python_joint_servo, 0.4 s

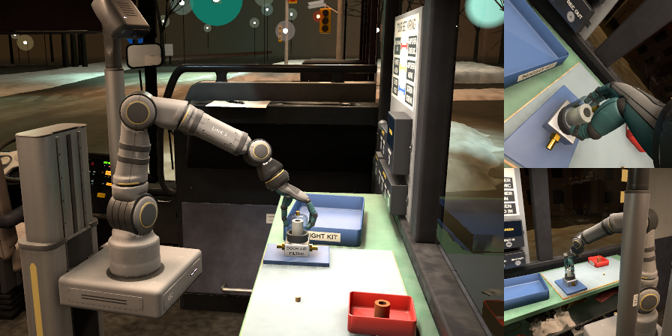R joints -76 -1 -55 118 -21 29 31, 461 142 967, -1 -1 -100, 99 12 -1, 47, tips 14 11 105, 18 71 105, 4 70 105. Torso joints 487. Base. Camera 714 -1182 1424, -27 94 -22, 96 27 0
arm.servo_j([-1.335, -0.024, -0.952, 2.067, -0.373, 0.500, 0.534])
arm.gripper.move(0.047)
arm.move_thumb(0.014, 0.011, 0.105)
arm.move_index(0.018, 0.071, 0.105)
arm.move_middle(0.004, 0.070, 0.105)
torso.move(0.487)
base.move(0.000, 0.000, 0.000)

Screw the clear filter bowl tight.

arm.servo_j([-1.346, 0.291, -0.877, 1.819, -0.478, 0.994, 1.526])
arm.gripper.move(0.032)
arm.move_thumb(0.015, 0.028, 0.103)
arm.move_index(0.017, 0.056, 0.103)
arm.move_middle(0.004, 0.061, 0.104)
